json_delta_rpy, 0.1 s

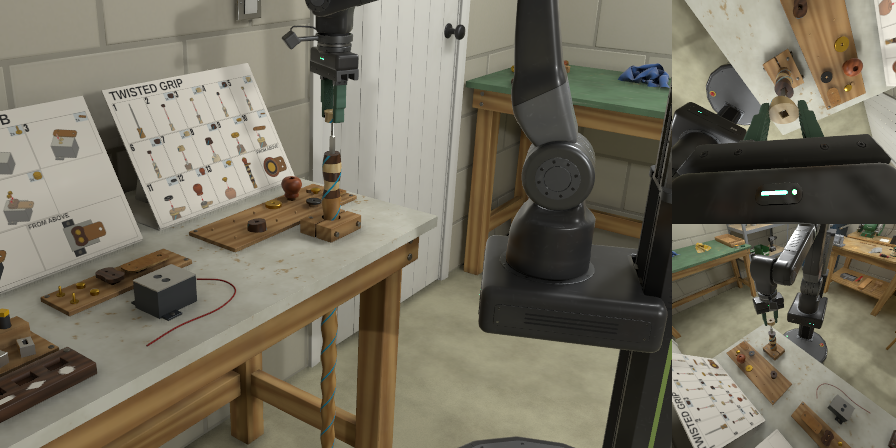R 483 -104 244, 0 0 -100, 65 -76 0, 36. Base. Camera 169 1306 600, 20 -91 -37, -98 -22 2

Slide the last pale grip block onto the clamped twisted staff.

{"arm": {"position": {"x": 0.3, "y": 0.0, "z": -7.1}, "grip": 0.24}}
